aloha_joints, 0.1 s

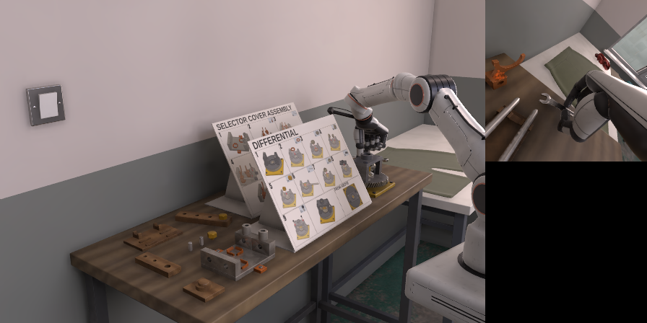R joints 21 52 56 -53 62 51, 783 -371 875, 0 0 -100, 32 -95 0, 0, tips 24 51 154, 26 79 157, 9 63 91, -15 59 82, -31 59 74. Torso joints 441. Base. Camera -462 1141 1457, 77 -57 -29, -60 -80 -2
[0.363, 0.899, 0.970, -0.918, 1.086, 0.883, 0.00, 0.024, 0.051, 0.154, 0.026, 0.079, 0.157, 0.009, 0.063, 0.091, -0.015, 0.059, 0.082, -0.031, 0.059, 0.074, 0.441, 0.000, 0.000, 0.000]

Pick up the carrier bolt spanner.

[0.363, 0.876, 0.922, -0.911, 1.158, 0.808, 0.00, 0.024, 0.054, 0.153, 0.027, 0.075, 0.155, 0.009, 0.063, 0.091, -0.015, 0.060, 0.082, -0.031, 0.059, 0.074, 0.441, 0.000, 0.000, 0.000]
